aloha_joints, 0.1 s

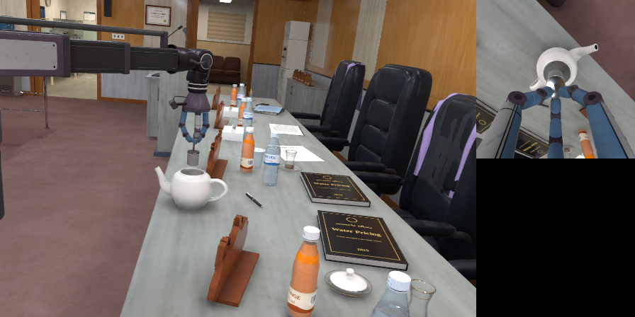R joints 50 138 138 0 -90 -60, 514 -547 230, 0 0 -100, 98 18 0, 11, tips 0 -13 146, 12 7 146, -11 7 146. Torso joints 786. Camera -800 -568 547, 96 -9 -27, -7 -99 9
[0.867, 0.138, 0.138, -0.001, -1.570, -1.046, 0.08, 0.000, -0.013, 0.146, 0.012, 0.007, 0.146, -0.011, 0.007, 0.146, 0.786]

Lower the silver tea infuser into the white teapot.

[0.867, 0.138, 0.138, -0.001, -1.570, -1.046, 0.00, 0.000, -0.006, 0.143, 0.002, 0.001, 0.141, 0.000, 0.000, 0.140, 0.774]
